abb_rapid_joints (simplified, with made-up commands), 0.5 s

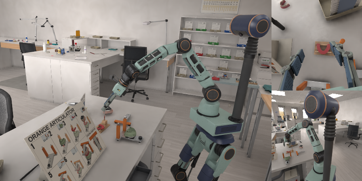R joints 28 33 27 91 134 -31 48, 701 -136 182, 53 -21 -82, -37 -93 0, 75. Torso joints 401. Base. Camera 925 1086 701, -31 -90 -32, -95 31 5
MoveAbsJ [27.7,33.1,27.2,91.4,133.7,-31.0,47.6], v10, fine, tool0;
g_MoveTo 74.5;
Set_torso [401.3];
Set_base [0.0,0.0,0.0];

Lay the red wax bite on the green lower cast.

MoveAbsJ [27.8,34.0,27.0,90.8,133.1,-30.1,47.4], v20, fine, tool0;
Set_base [-0.2,-0.1,0.0];
